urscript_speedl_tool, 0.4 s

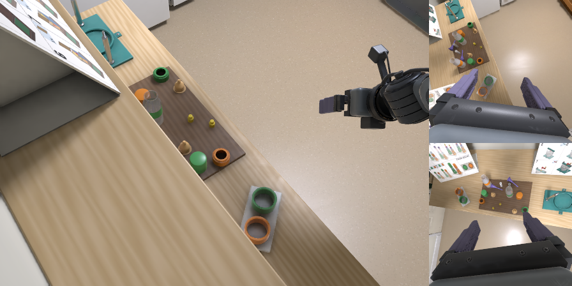R -27 736 998, -21 88 -43, -81 9 58, 94. L 280 772 587, -22 82 53, 98 20 9, 94. Base. Camera 1197, 1 84 54, 100 -1 0

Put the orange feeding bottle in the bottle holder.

speedl(in_tool([0.000, 0.000, 0.000, 0.00, 0.00, 0.00]), a=5) # right
rq_move(0) # right
speedl(in_tool([0.000, 0.000, 0.000, 0.00, 0.00, 0.00]), a=5) # left
rq_move(0) # left
set_base([0.003, -0.028, 0.248])
